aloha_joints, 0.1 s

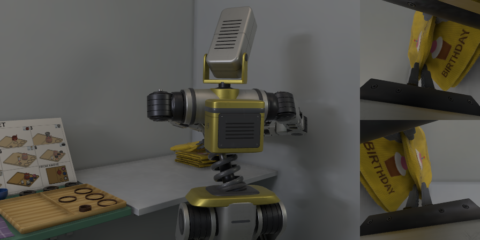R joints 65 41 -81 81 45 -17 -61, 657 -141 106, 78 47 -42, 35 23 91, 8. L joints 78 -20 -108 46 28 -90 22, 595 -51 105, 77 46 -43, -36 -24 -90, 8. Torso joints 373. Base. Camera -1159 382 432, 98 -18 -11, -18 -98 1
[1.360, -0.357, -1.890, 0.809, 0.496, -1.579, 0.376, 0.07, 1.137, 0.724, -1.408, 1.416, 0.788, -0.295, -1.059, 0.08, 0.373, 0.000, 0.000, 0.000]

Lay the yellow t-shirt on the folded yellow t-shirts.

[1.342, -0.377, -1.894, 0.790, 0.491, -1.588, 0.387, 0.04, 1.139, 0.741, -1.430, 1.425, 0.807, -0.280, -1.070, 0.04, 0.373, 0.000, 0.000, 0.000]
